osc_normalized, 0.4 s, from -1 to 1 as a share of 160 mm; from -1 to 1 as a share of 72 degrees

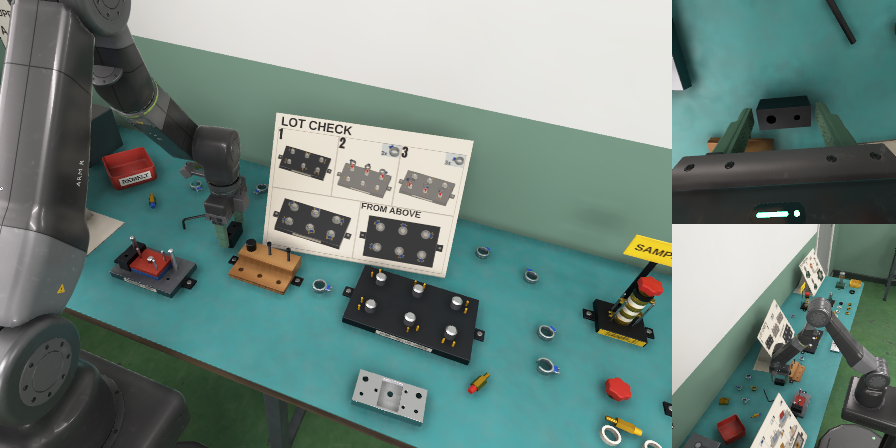R 549 28 29, 0 0 -100, 99 12 0, 71. Base. Camera -40 -415 716, 70 23 -68, 36 -93 5

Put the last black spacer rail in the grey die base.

[0.000, 0.003, -0.042, 0.000, 0.000, 0.000, -0.29, 0.000, 0.000, 0.000]
